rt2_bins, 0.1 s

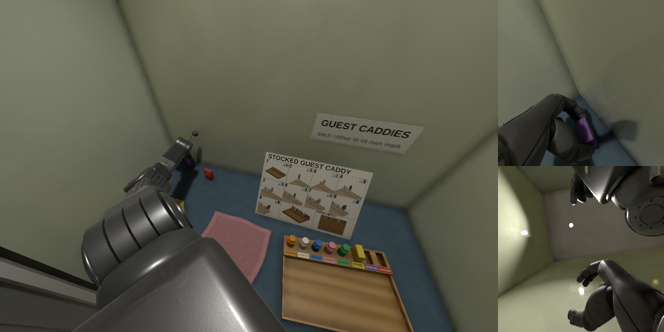R 242 -260 443, 83 -10 55, -52 24 82, 50, tips 15 14 124, 24 79 125, 6 80 125, -10 40 66, -22 39 59. L 276 851 58, 31 10 -94, 31 -95 0, 40, tips 15 -14 125, 24 -69 126, 7 -69 126, -10 -40 62, -21 -40 56. Base. Head 48 43. Camera 44 65 688, 49 54 -68, 74 -67 0

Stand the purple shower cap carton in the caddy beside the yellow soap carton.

0 128 128 128 128 128 128 122 128 128 128 128 128 128 128 128 128 128 128 128 128 128 128 128 128 128 128 128 128 188 128 128 128 128 128 128 128 128 128 128 128 127 128 128 127 128 128 128 128 128
